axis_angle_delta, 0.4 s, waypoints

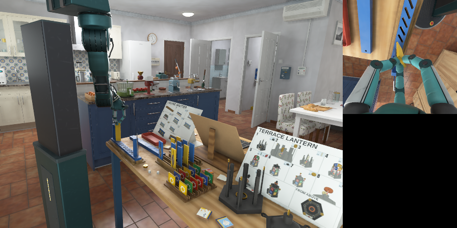R 392 321 170, -8 -4 -100, -88 48 5, 4, tips 0 -8 152, 13 7 153, -7 4 152. Base. Camera -419 -825 589, 75 62 -25, 64 -77 2

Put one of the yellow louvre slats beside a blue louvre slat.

position: 0.1 0.1 -1.2; rotation: -0.46 0.46 -0.76 0.1; gripper: 0.0; thumb: 0.1 0.6 -0.3; index: -1.4 -1.1 -0.9; middle: 1.0 -0.1 -0.5
base: 0.0 0.0 0.0
